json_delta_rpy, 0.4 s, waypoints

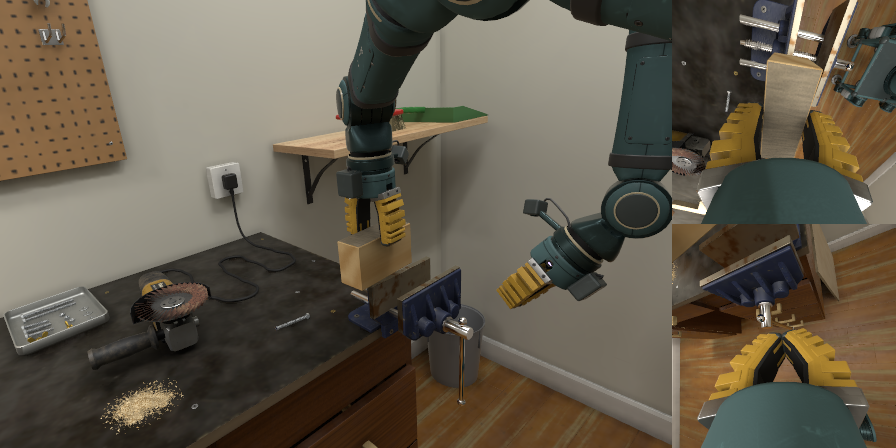R 500 -72 905, 62 26 -74, 3 -95 -31, 0. L 671 40 1002, 0 -2 -100, -100 -4 0, 42. Camera 242 464 1225, 73 -60 -32, -65 -75 -9

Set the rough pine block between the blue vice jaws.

{"right": {"position": {"x": 1.4, "y": 4.4, "z": -63.3}, "rotation": {"roll": -17.4, "pitch": -21.8, "yaw": -1.8}}, "left": {"position": {"x": -28.4, "y": -59.8, "z": -5.1}, "rotation": {"roll": -0.3, "pitch": 0.0, "yaw": -2.0}, "grip": 0.38}}
